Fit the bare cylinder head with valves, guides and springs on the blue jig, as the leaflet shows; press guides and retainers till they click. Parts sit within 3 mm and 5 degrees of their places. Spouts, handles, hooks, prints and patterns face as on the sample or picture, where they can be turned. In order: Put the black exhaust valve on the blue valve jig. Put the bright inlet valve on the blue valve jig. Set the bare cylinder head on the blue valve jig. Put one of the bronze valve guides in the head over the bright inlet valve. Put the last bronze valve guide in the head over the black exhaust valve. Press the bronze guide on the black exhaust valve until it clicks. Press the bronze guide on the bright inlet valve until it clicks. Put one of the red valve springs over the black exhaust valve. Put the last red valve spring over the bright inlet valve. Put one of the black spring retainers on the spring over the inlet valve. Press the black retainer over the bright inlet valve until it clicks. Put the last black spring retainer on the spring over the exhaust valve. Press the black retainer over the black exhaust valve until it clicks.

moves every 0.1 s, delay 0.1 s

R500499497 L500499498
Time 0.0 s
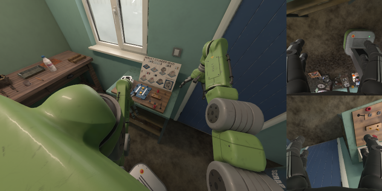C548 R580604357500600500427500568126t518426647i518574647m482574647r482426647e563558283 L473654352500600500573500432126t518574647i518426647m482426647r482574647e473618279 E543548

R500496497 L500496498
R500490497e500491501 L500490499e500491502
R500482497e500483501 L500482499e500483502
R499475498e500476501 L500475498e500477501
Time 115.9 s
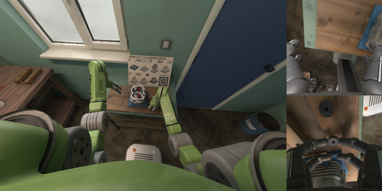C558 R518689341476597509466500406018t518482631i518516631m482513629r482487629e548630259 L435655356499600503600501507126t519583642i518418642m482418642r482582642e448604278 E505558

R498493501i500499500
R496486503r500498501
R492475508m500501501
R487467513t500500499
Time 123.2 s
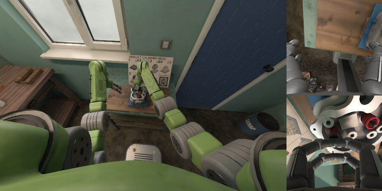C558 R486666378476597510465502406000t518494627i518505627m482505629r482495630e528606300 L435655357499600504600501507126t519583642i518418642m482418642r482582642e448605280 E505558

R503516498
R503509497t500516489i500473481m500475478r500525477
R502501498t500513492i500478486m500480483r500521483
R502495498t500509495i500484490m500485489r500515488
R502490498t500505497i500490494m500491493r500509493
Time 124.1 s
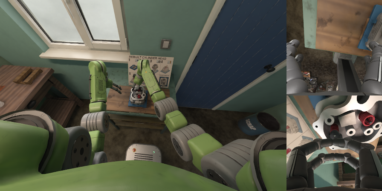C558 R486662375475596510466501406000t518492629i518504629m482506629r482494629e529607297 L435655355499600503600501507126t519583642i518418641m482418642r482582642e448604278 E505558

hold
R501499500t500508495i500489492m500489492r500511492
R505500496t500506496i500491494m500491494r500508494
R513502489t500496500i500504499m500503499r500496499
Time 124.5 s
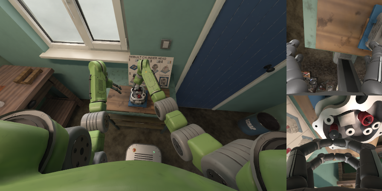C558 R486662375475596510466501406000t518491629i518504629m482507629r482494629e529606297 L435655356499600503600501507126t519583642i518418641m482418642r482582642e448604278 E505558

R522505480t500484503i500519502m500517502r500483502
R531507473t500480503i500524503m500521503r500478503
R537510468t500485502i500519503r500482503
R540512467t500494500m500509501r500491501
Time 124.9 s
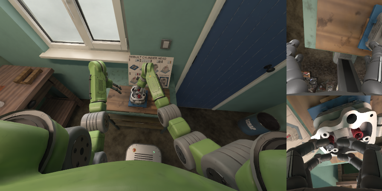C558 R493664369475596510465501406013t518484630i518512629m482514629r482487629e535614288 L435655356499600503600501507126t519583642i518418641m482418642r482582642e448604278 E505558

R540515468499499499500i500502500m500502500r500498500
R539519468t500501500
R536524469t500502500m500499500r500501500
R534528471499500500500i500499500m500499500
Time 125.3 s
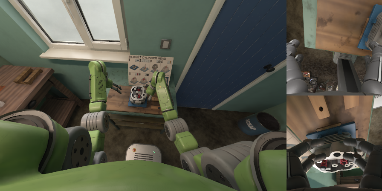C558 R512671354476597510466501406036t518473631i518526631m482526631r482474631e544623274 L435655356499600503600501507126t519583642i518418641m482418642r482582642e448604278 E505558

R533529473m500499500r500501500
R531528474i500499500m500499500r500501500
R526523478
R518516484t500501500i500499500m500499500r500501500
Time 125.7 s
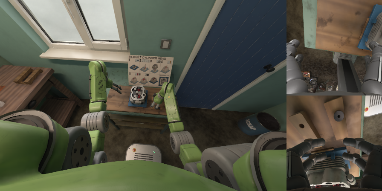C558 R526683343475597509466500406034t518475631i518525631m482525631r482475631e549629260 L435655356499600503600501507126t519583642i518418641m482418642r482582642e448604278 E505558

R511509491m500499500r500501500
R504504496
hold
hold
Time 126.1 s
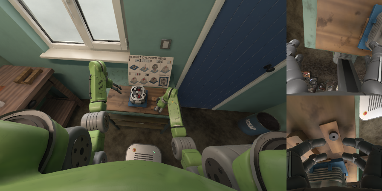C558 R532688339476597509466500406032t518476631i518524631m482524631r482476631e551631256 L435655356499600503600501507126t519583642i518418642m482418642r482582642e448604279 E505558

hold
hold
hold
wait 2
R500504499
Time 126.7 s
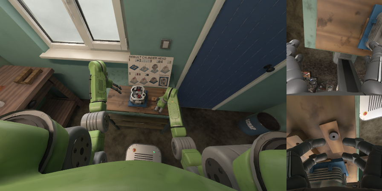C558 R532688339476597509466500406032t518476631i518524630m482524631r482476631e551631256 L435655356499600503600501507126t519583642i518418641m482418642r482582642e448604279 E505558

R500509499
R500510499
R500508499
R501505499
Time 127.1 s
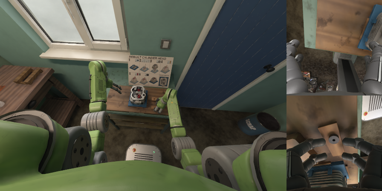C558 R531691339476597509466500406032t518476631i518524630m482524631r482476631e551631256 L435655356499600503600501507126t519583642i518418642m482418642r482582642e448604278 E505558

hold
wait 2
Rt500504500i500495500m500495500r500505500
hold
Rt500504500i500495500m500495500r500505500
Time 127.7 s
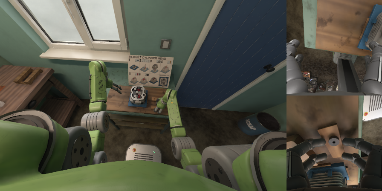C558 R532692339476597509466500406031t518477631i518523631m482523631r482477631e551632256 L435655356499600503600501507126t519583642i518418642m482418642r482582642e448604278 E505558

Rt500503500i500495500m500495500r500505500
Rm500497500r500503500
Rt500503500
Rt500500499i500498499m500498499r500502499
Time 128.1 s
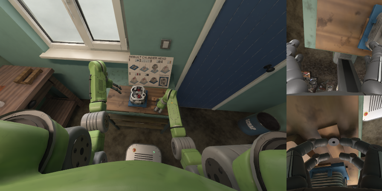C558 R532692339476597509466500406021t518481631i518518631m482518631r482482631e551632256 L435655356499600503600501507126t519583642i518418641m482418642r482582642e448604278 E505558

Rt500502498i500495498m500495498r500505498
Ri500494497m500494497r500506497
Rt500504498i500493497m500494497r500506497
R498496500m500496499r500505499
R495490501t500504499i500495498r500502500
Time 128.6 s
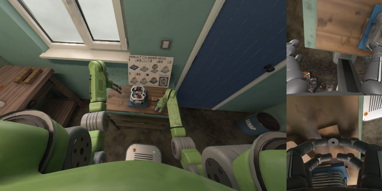C558 R532692339476597509466500406018t518481630i518515630m482512628r482488628e551632256 L435655356499600503600501507126t519583642i518418642m482418642r482582642e448604278 E505558

R489483504t500503499i500496499m500501501r500500501
R480476507t500502499i500497499m500502501r500498501
R471470510i500498500m500503502r500497502
R466467513t500501500
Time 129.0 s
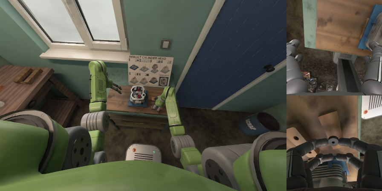C558 R526685341476597509466500406018t518482631i518516630m482511628r482490628e549630258 L435655356499600503600501507126t519583642i518418641m482418642r482582642e448604279 E505558

R463468514m500502501r500498501
R461469515
R459472515i500498499r500498500e483482526 Le500501501
R458475516
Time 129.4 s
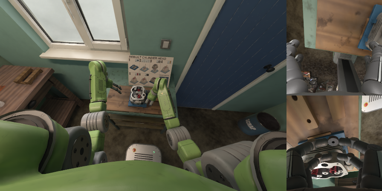C558 R510672347476597509466500406019t518481631i518516631m482513630r482487630e544625268 L435655356499600503600501507126t519583642i518418642m482418642r482582642e448604278 E505558

R459480516m500501500
R462485514t500501499
R470489511
R481493507
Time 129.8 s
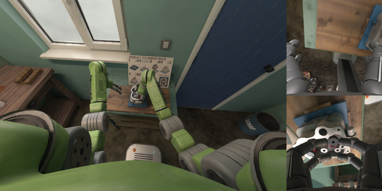C558 R492664354476597509466500406019t518481631i518516631m482514630r482486630e535619278 L435656356499600503600501507126t519583642i518418642m482418642r482582642e448606278 E505558

R491496503
R497497500i500499499
hold
hold
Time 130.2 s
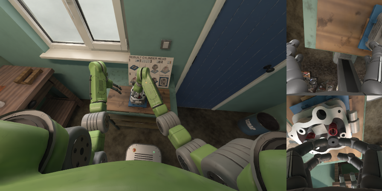C558 R486662356476597509466500406019t518481631i518516631m482514630r482486630e532616281 L435656356499600503600501507126t519583642i518418642m482418642r482582642e448606278 E505558

hold
R501500499
hold
R502500499
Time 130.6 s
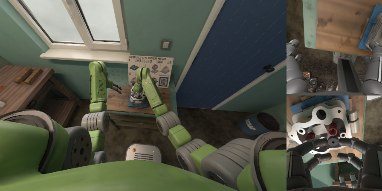C558 R486662357476597509466500406019t518481631i518516631m482514630r482486630e532616281 L435656356499600503600501507126t519583642i518418641m482418642r482582642e448605278 E505558

R502500499
hold
hold
R501505499e500506502
R501510499
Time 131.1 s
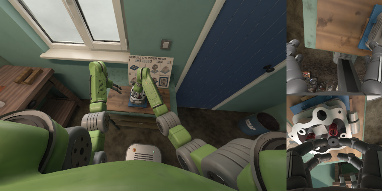C558 R487662357476597509466500406019t518481631i518516631m482514630r482486630e533617281 L435656356499600503600501507126t519583642i518418641m482418642r482582642e448605278 E505558

R501510499
R501506499
R501506498
R501506498
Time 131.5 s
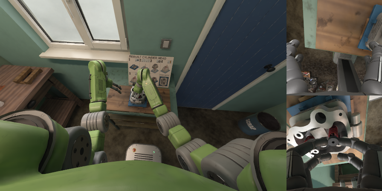C558 R487665357476597509466500406019t518481631i518516631m482514630r482486630e533618281 L435654356499600503600501507126t519583642i518418641m482418642r482582642e448605278 E505558

hold
hold
hold
hold
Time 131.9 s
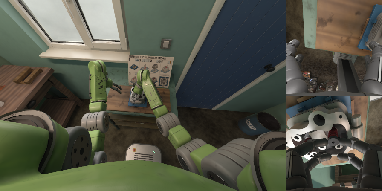C558 R487667357476597509466500406019t518481631i518516630m482514630r482486630e533618281 L435654356499600503600501507126t519583642i518418642m482418642r482582642e448605278 E505558

hold
hold
hold
Ri500499500
Rt500501500i500499500
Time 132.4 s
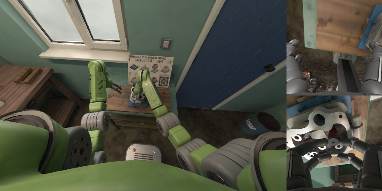C558 R487667357476597509466500406019t518481631i518516630m482514630r482486630e533618281 L435654356499600503600501507126t519583642i518418642m482418642r482582642e448605278 E505558

Rt500499500i500501500m500501500r500499500
R501498499t500498500i500502500m500502500r500498500
R501493499t500497500i500503500m500503500r500497500
R501489500t500497500i500503500m500504500r500496500
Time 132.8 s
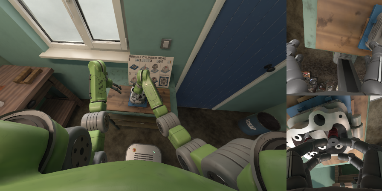C558 R487667357476597509466500406021t518480631i518517631m482515630r482485630e533618281 L435654356499600503600501507126t519583642i518418642m482418642r482582642e448605278 E505558

R501492500t500498500i500503500m500505501r500495501
Rt500500499
Rt500501500m500503501
R501499499i500501500m500502500r500498500
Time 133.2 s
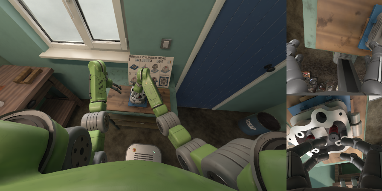C558 R487664357476597509466500406027t518478630i518521631m482520631r482480631e533617282 L435654356499600503600501507126t519583642i518418641m482418642r482582642e448605278 E505558

Rt500505500i500497500m500497500r500503500
Rt500506500i500495500m500495500r500505500
hold
Rt500504500i500495500m500495500r500505500
Ri500495500m500495500r500505500
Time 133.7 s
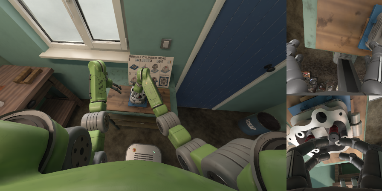C558 R487664357476597509466500406018t518483631i518517631m482517631r482483631e533617282 L435654356499600503600501507126t519583642i518418642m482418642r482582642e448605278 E505558

Rt500502500i500495500m500495500r500505500
Rt500503500i500495500m500495500r500505500
Rt500504500i500495500m500495500r500505500
Rt500504500i500495500m500495500r500505500
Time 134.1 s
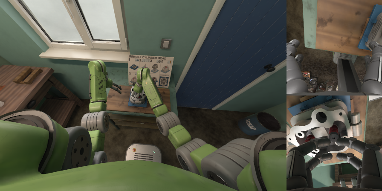C558 R487664357476597509466500406011t518486631i518513631m482512631r482488631e533617282 L435654356499600503600501507126t519583642i518418641m482418642r482582642e448605278 E505558

Rt500504500i500495500m500495500r500505500
Rt500504500i500495500m500495500r500505500
Rt500504500
Rt500505499
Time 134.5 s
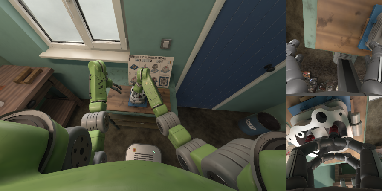C558 R487664357476597509466500406000t518491631i518506631m482507631r482493631e533617282 L435654356499600503600501507126t519583642i518418642m482418642r482582642e448605278 E505558

R501499499t500502498i500495497m500495497r500506497
Rt500502498m500494497
R501502499
R501506499
R501509499
